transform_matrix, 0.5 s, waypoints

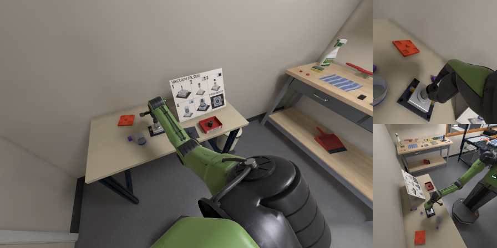R 688 -243 950, 0 0 -100, 97 -22 0, 11, tips 15 28 125, 15 64 126, 7 44 64, -10 42 56. Head -38 48. Camera 112 -49 1544, 53 -41 -74, -62 -79 0
matrix: 0.224 0.975 0.000 0.688 0.975 -0.224 -0.001 -0.243 -0.001 0.000 -1.000 0.950; gripper: 0.011; thumb: 0.015 0.028 0.125; index: 0.015 0.064 0.126; middle: 0.007 0.044 0.064; ring: -0.010 0.042 0.056
head: -0.664 0.838

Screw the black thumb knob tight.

matrix: 0.225 0.974 0.000 0.687 0.974 -0.225 -0.002 -0.243 -0.002 0.001 -1.000 0.950; gripper: 0.018; thumb: 0.007 0.025 0.125; index: 0.022 0.068 0.126; middle: 0.006 0.044 0.067; ring: -0.010 0.042 0.059
head: -0.661 0.838
